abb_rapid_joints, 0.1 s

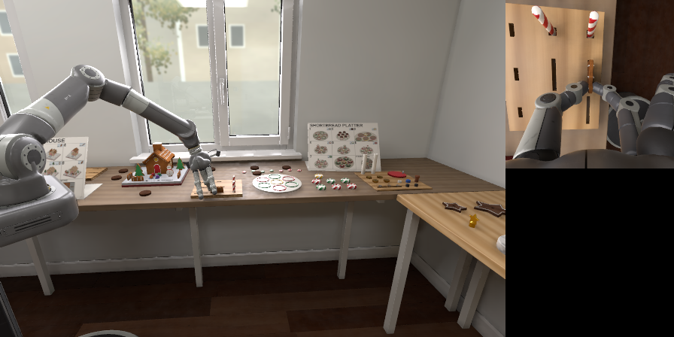R joints -43 59 -51 94 28 44 106, 699 4 46, 20 -28 -94, -71 -70 6, 3, tips 0 -13 177, 30 122 159, 0 13 179, -30 124 158. Torso joints 765. Base. Camera 15 -875 505, 70 64 -32, 67 -74 -1
MoveAbsJ [-43.2,58.8,-51.4,93.8,28.0,44.4,105.5], vmax, fine, tool0;
g_MoveTo 2.7;
Set_thumb [0.0,-13.2,176.6];
Set_index [30.3,122.2,159.3];
Set_middle [0.0,12.8,178.5];
Set_ring [-30.3,123.5,158.0];
Set_torso [764.6];
Set_base [0.0,0.0,0.0];

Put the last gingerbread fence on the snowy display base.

g_MoveTo 0.0;
Set_thumb [0.0,-6.2,173.6];
Set_index [30.3,113.2,166.3];
Set_middle [0.0,1.8,174.5];
Set_ring [-30.3,116.5,164.0];
